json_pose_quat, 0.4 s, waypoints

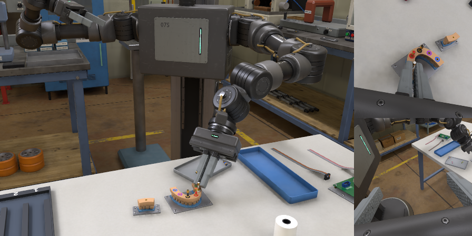R 378 -226 340, -8 90 -42, 99 13 10, 110. L 771 231 44, 71 -19 -68, -22 -97 5, 5. Camera 1465 377 480, -89 -26 -37, -28 96 0
{"right": {"position": [0.378, -0.226, 0.340], "rotation": [0.375, -0.534, -0.652, -0.387], "gripper": 0.110}, "left": {"position": [0.771, 0.231, 0.044], "rotation": [0.065, 0.912, -0.093, 0.393], "gripper": 0.005}}

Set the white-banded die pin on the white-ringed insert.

{"right": {"position": [0.379, -0.227, 0.340]}, "left": {"rotation": [0.066, 0.913, -0.093, 0.393], "gripper": 0.012}}
